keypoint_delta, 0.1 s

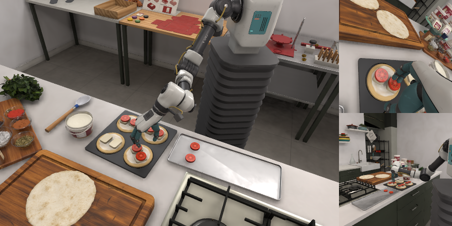R -49 692 645, 0 100 -1, -91 0 -41, 53, tips 15 13 124, 24 80 125, 7 81 126, -10 40 66, -21 39 60. Base. Camera 758, 4 64 77, 100 -6 0

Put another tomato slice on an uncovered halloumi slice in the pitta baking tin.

R537500493499501488500501513t500500500i500500500m500500500r500500500l500500499 B500500500
